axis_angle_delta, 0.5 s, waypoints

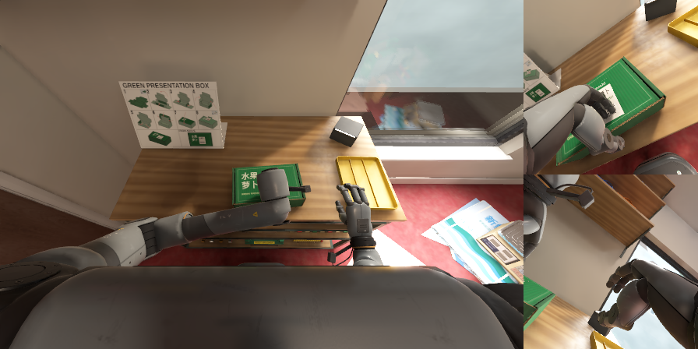R 364 -262 959, 87 4 -49, 49 0 87, 47, tips 17 15 124, 26 78 125, 6 79 125, -15 79 121. L 387 -53 901, -22 -9 -97, -97 -9 23, 47, tips 17 -15 124, 26 -78 125, 6 -78 125, -15 -79 121. Base. Head 0 58. Camera 119 0 1490, 53 0 -85, 0 -100 0

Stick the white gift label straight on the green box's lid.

right position: 0.0 0.0 0.0; gripper: 4.7; thumb: 0.0 0.0 0.0; index: 0.0 0.0 0.0; middle: 0.0 0.0 0.0; ring: 0.0 0.0 0.0
left position: 0.0 0.0 -0.4; gripper: 4.7; thumb: 0.0 0.0 0.0; index: 0.0 -0.1 0.0; middle: 0.0 -0.1 0.0; ring: 0.0 0.0 0.0
head: 0.1 0.0
